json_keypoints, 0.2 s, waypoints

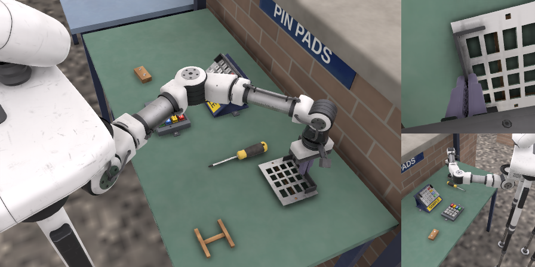R 772 -239 36, 0 -1 -100, -95 30 -1, 4. Base. Camera 107 -564 913, 43 53 -73, 78 -62 1
{"arm": {"points": [771.7, -237.2, 156.1, 783.1, -242.4, 36.2, 760.7, -235.4, 36.0]}, "base": [0.0, 0.0, 0.000]}

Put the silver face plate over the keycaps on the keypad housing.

{"arm": {"points": [756.4, -188.7, 187.9, 766.4, -193.5, 68.0, 747.4, -187.6, 67.9]}, "base": [-0.2, 0.2, 0.000]}
